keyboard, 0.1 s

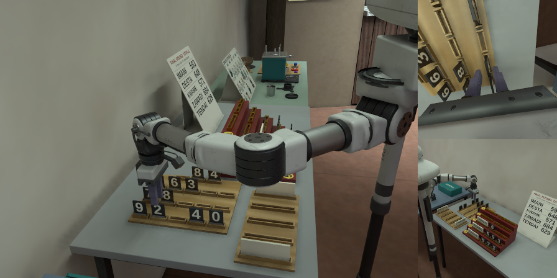R -173 580 849, 0 100 0, -24 0 -97, 26. Base. Camera 664, -2 43 90, 100 4 0

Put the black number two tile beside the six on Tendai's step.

> f6
